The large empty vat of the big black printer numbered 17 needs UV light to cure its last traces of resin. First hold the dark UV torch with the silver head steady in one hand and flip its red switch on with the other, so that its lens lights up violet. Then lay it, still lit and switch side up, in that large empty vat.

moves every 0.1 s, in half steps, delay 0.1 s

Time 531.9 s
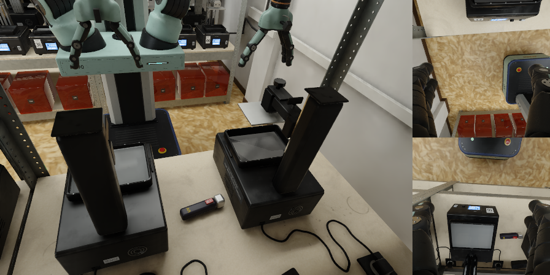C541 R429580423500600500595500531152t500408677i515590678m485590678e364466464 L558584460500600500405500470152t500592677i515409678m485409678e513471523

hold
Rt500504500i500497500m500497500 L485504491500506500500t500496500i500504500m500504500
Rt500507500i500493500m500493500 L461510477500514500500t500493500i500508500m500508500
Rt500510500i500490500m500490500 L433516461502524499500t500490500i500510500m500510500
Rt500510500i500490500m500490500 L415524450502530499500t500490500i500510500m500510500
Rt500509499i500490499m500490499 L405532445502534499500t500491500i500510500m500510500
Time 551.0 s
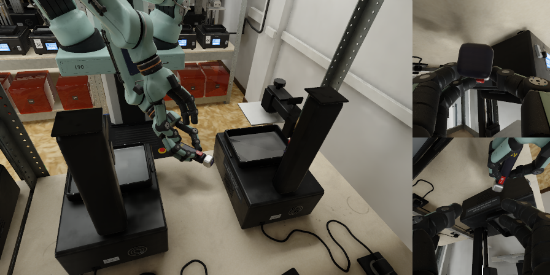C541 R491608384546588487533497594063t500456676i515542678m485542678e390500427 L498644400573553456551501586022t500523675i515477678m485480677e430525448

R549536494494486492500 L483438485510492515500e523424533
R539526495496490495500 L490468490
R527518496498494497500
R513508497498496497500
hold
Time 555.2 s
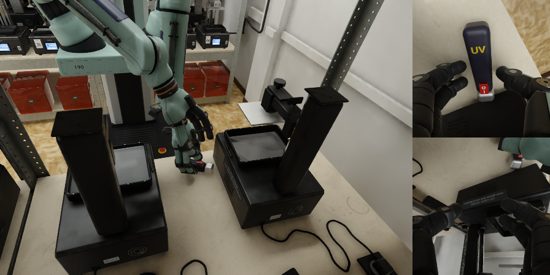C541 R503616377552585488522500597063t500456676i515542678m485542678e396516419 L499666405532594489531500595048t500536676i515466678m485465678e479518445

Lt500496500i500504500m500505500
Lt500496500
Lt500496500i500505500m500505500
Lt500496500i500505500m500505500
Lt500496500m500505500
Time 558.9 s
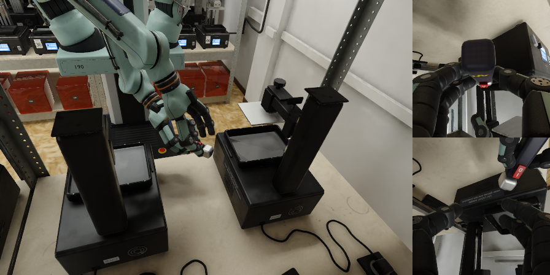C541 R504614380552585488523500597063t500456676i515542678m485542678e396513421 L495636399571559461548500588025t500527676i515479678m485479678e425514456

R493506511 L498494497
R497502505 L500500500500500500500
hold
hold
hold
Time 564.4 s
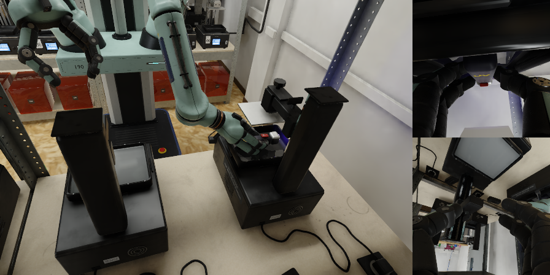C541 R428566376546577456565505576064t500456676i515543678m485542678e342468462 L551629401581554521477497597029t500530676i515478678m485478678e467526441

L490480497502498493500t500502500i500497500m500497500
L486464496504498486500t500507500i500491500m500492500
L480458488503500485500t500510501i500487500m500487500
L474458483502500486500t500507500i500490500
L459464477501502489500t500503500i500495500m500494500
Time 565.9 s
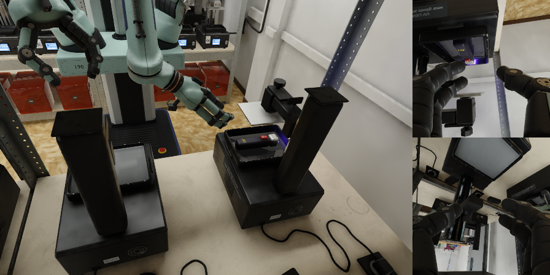C541 R428566376546577456565505576064t500456676i515543678m485542678e342468462 L518607407578560519477498597050t500537676i515464678m485465678e450502454

hold
hold
hold
hold
hold
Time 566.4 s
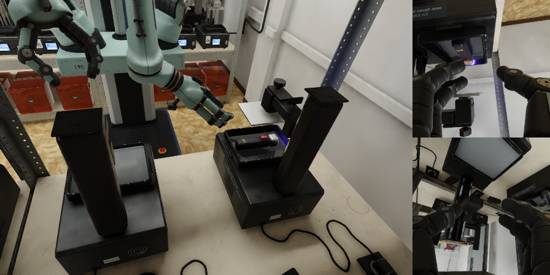C541 R428566376546577456565505576064t500456676i515543678m485542678e342468462 L518607408577560520477497597050t500537676i515464678m485465678e450502454

hold
hold
hold
hold
hold
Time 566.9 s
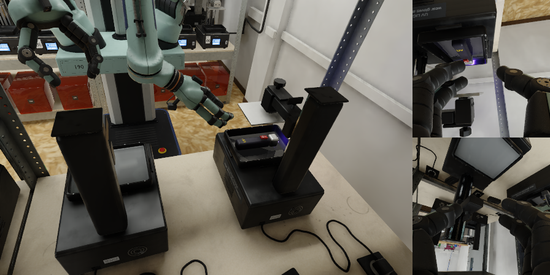C541 R428566376546577456565505576064t500456676i515543678m485542678e342468462 L518607408577560520477497597050t500537676i515464678m485465678e450502454

done
